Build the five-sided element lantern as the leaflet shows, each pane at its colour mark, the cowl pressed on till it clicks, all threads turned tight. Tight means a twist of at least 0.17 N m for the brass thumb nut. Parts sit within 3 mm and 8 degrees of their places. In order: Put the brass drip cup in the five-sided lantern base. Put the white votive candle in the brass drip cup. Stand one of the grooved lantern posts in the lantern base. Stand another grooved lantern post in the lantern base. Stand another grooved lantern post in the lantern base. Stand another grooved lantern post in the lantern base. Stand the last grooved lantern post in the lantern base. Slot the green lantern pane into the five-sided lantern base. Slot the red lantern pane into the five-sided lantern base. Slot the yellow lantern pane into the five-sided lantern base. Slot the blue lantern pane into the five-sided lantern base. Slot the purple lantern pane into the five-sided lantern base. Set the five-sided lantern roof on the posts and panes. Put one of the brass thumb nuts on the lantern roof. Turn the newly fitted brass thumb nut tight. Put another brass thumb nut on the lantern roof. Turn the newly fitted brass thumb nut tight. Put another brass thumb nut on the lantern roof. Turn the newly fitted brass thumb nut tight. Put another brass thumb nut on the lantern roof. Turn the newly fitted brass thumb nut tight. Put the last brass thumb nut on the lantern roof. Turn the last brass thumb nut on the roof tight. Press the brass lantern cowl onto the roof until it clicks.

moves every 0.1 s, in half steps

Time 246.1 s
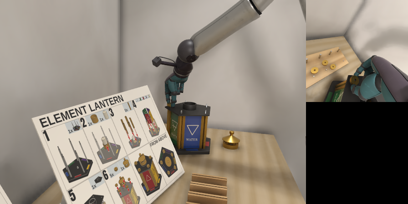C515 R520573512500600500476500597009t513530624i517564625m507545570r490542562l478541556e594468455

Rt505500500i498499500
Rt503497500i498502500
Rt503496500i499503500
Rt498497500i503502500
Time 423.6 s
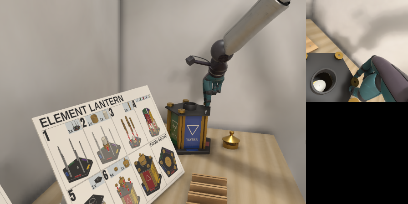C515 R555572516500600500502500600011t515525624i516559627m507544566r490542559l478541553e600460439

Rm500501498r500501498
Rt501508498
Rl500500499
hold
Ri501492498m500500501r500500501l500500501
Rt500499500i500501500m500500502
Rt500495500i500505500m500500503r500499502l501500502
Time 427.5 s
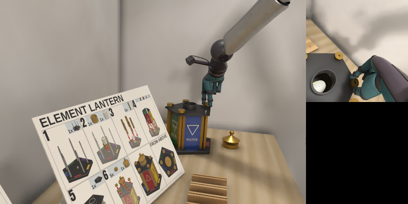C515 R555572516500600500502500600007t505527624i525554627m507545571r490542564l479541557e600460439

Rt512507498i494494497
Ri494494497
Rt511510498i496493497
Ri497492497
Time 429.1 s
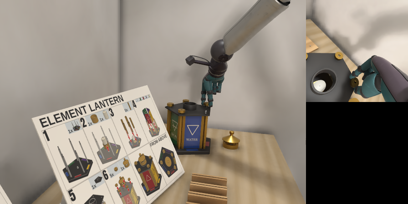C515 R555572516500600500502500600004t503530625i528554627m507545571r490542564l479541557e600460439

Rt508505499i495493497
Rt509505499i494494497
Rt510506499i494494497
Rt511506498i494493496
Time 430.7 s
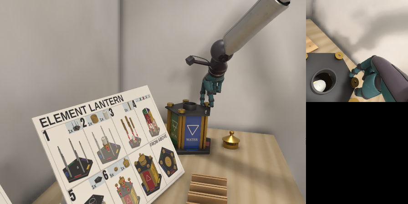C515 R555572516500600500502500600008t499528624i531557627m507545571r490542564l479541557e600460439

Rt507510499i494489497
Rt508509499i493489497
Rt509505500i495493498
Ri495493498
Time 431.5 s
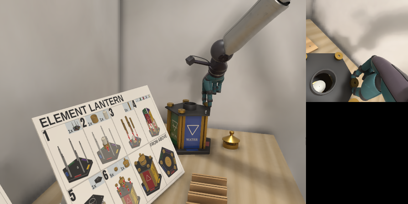C515 R555572516500600500502500600010t508526625i522557627m507545571r490542564l479541557e600460439

Rt511509497i495492496
Ri496491497
Rt507510498
Rt502498500i498502500
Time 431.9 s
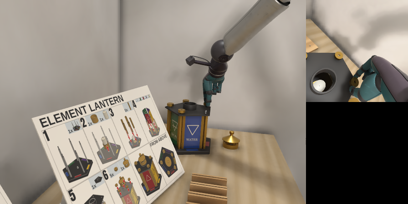C515 R555572516500600500502500600012t515525624i516559627m507545571r490542564l479541557e600460439

Rt501495500i499504499
Rt499495500i501504500
Rt494498500i506502500
Rt488502500i511498500
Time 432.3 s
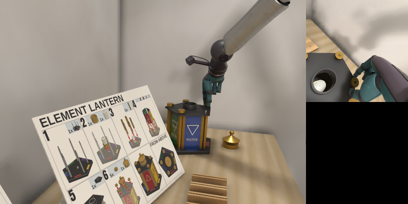C515 R555572516500600500502500600018t511520624i520563627m507545571r490542564l479541557e600460439

Rt486507500i513494500
Rt490508500i509493500
Rt498508500i502492499
Rt505509500i496490498
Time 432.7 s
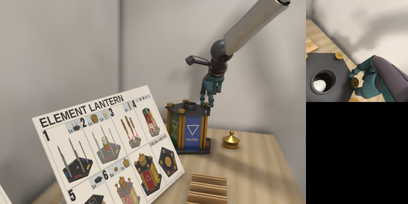C515 R555572516500600500502500600005t500529624i530554627m507545571r490542564l479541557e600460439

Rt508510499i493489497
Rt509506500i495492498
Ri495493498
Rt509505499i495493497
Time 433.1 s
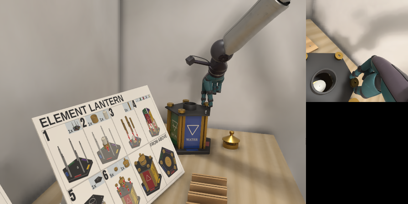C515 R555572516500600500502500600005t503529625i527554627m507545571r490542564l479541557e600460439

Rt510506499i494494497
R502500498t511506498i494493496
Rt511507498i494493496
Rt510508498i494492497
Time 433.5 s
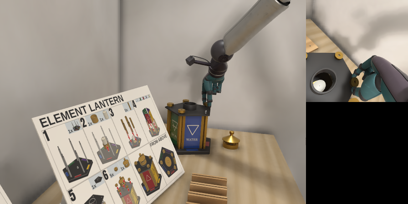C515 R555572516500600500502500600010t510526624i521558627m507545571r490542564l479541557e600460439

Rt509509498i495491497
hold
Rt503498500i498500500
Rt501495500i499503500
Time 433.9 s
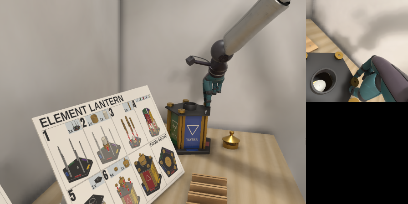C515 R555572516500600500502500600014t515524625i516561627m507545571r490542564l479541557e600460439

Rt501495500i500504500
Rt497497500i504502500
Rt490501500i509499500
Rt486505500i513495500
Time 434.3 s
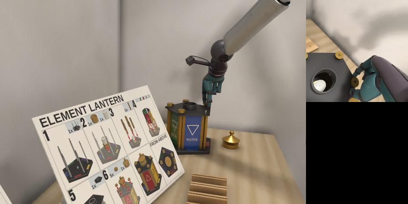C515 R555572516500600500502500600017t508521625i523562627m507545571r490542564l479541557e600460439

Rt487507500i511494500
Rt494508499i505493499
Rt502509499i498491498
Rt508510499i494489497
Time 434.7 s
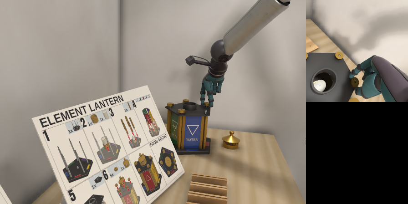C515 R555572516500600500502500600003t501531624i529554626m507545571r490542564l479541557e600460439

Rt509506500
Ri495492498
Rt509505500i495493498
Rt509505499i494493497
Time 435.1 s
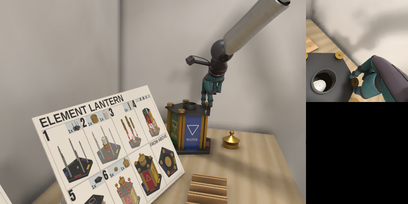C515 R555572516500600500502500600005t503529625i527554627m507545571r490542564l479541557e600460439

Rt510506499i493493497
Rt511507498i493494496
Rt511508498i494494497
Rt510509497i495492496
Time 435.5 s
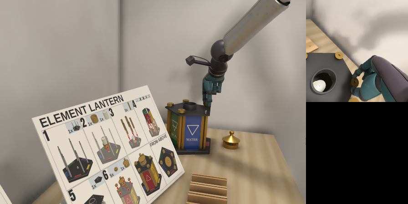C515 R555572516500600500502500600011t510526625i520558627m507545571r490542564l479541557e600460439

Rt508509498
Rt503499500i497500500
Rt502497500i499502500
Rt501495500i500504500
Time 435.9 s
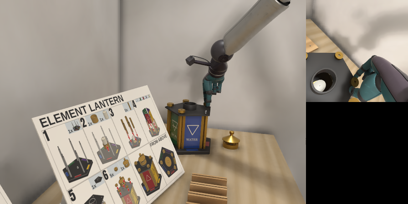C515 R555572516500600500502500600014t515524624i516561627m507545571r490542564l479541557e600460439

Rt499496500i502503500
Rt493499500i507501500
Rt487503500i512497500
Rt486507500i513493500
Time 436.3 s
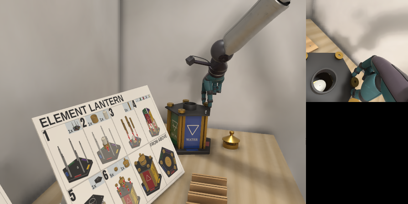C515 R555572516500600500502500600016t505522625i526562627m507545571r490542564l479541557e600460439

Rt491508500i507493500
Rt499509499i500491498
Rt506510499i495489497
Rt509510499i494489497
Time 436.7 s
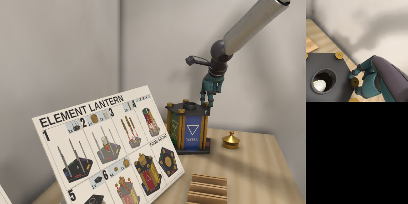C515 R555572516500600500502500600003t502531624i529553626m507545571r490542564l479541557e600460439

Rt509505500i495492498
Ri494493498
Rt509505499i494493497
Rt509505499i493493497
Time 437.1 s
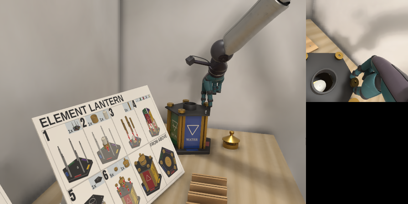C515 R555572516500600500502500600006t504528624i527555627m507545571r490542564l479541557e600460439

Rt510506498i493493496
Rt511507498i494492496
Rt510508498i495491497
Rt509509498i496490497
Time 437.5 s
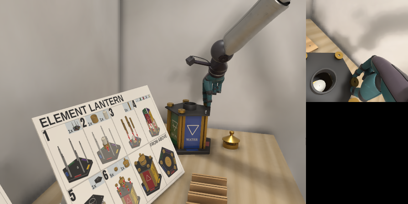C515 R555572516500600500502500600011t513525624i519559627m507545571r490542564l479541557e600460439

hold
Rt502498500i498501500
Rt500495500i499504500
Ri500504500
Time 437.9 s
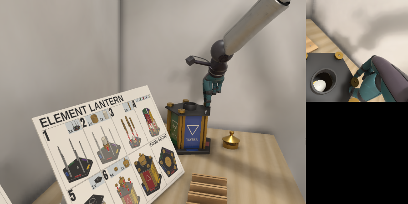C515 R555572516500600500502500600016t515522625i516562627m507545571r490542564l479541557e600460439

Rt495497500i505502500
Rt489501500i510499500
Rt486506500i514494500
Rt488507500i510493500
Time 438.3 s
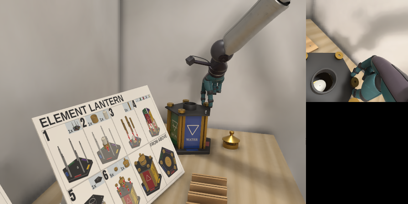C515 R555572516500600500502500600013t502524625i529560628m507545571r490542564l479541557e600460439

R502500500t496508500i503492499
Rt504509499i497490497
Rt508511499i493489497
Rt509506500
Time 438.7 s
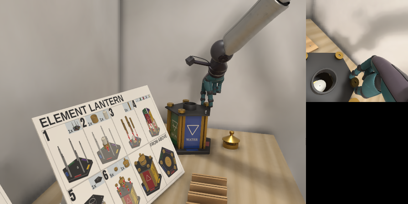C515 R555572516500600500502500600004t502530624i528554627m507545571r490542564l479541557e600460439

Ri495493498
Rt509505499i495493497
Rt509506499i494493497
Rt510506498i494494497
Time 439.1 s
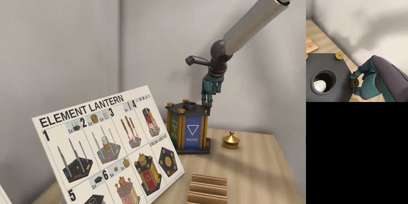C515 R555572516500600500502500600008t505527625i525555627m507545571r490542564l479541557e600460439

Rt510508498i494494497
Rt511509498i495494497
Rt510510498i495493497
Rt509511497
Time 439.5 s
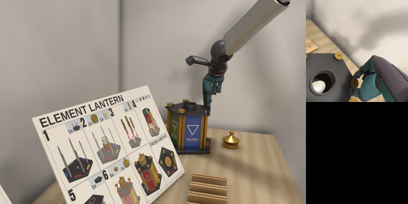C515 R555572516500600500502500600012t513523625i517557627m507545571r490542564l479541557e600460440

Rt503501499i497502499
Rt501498499i499505499
Rt500497500i499507500
Rt497498500i503504499
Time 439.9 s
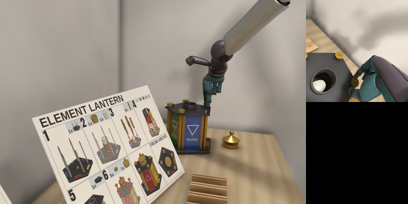C515 R555572516500600500502500600018t515521624i515562627m507545571r490542564l479541557e600460439

Rt491500500i508501500
Rt487504500i513496500
Rt487507500i512494500
Rt493508500i506493500
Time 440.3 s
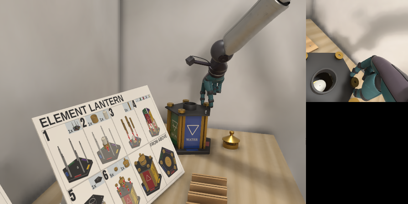C515 R555572516500600500502500600013t502524625i529560627m507545571r490542564l479541557e600460439

Rt501509500i500491499
Rt507510499i495489497
Rt508509499i493489497
Rt508505500i494493498
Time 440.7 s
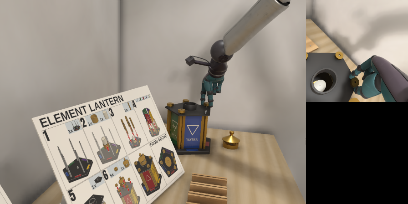C515 R555572516500600500502500600003t502531624i528553627m507545571r490542564l479541557e600460439

Rt509505500
Rt509505499i494493497
Rt510506499i494493497
Rt511506498i494493496
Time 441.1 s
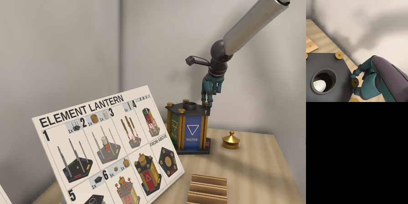C515 R555572516500600500502500600008t505528625i525556627m507545571r490542564l479541557e600460439

Rt511507498i494492496
Rt511508498i495491497
Ri496490497
Rt506510498i498490497
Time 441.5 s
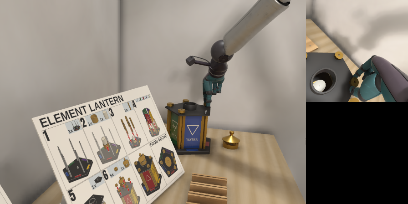C515 R555572516500600500502500600012t514525625i516559627m507545571r490542564l479541557e600460439

Rt501498500i498501500
Rt501495500i500504500
Rt499495500i501504500
Rt494498499i506502499
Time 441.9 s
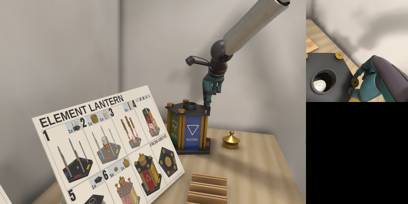C515 R555572516500600500502500600018t515520625i516563627m507545571r490542564l479541557e600460439

Rt488502500i511498500
Rt486506500i513494500
Rt490508500i509493500
Rt498509500i502492499
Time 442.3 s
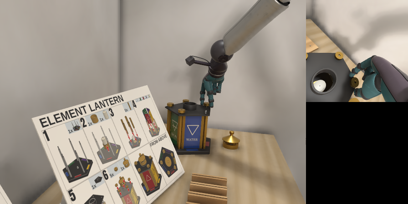C515 R555572516500600500502500600009t500527625i531557627m507545571r490542564l479541557e600460439

Rt505510499i496490498
Rt508510499i493489497
Rt509506500i495492498
Ri495493498
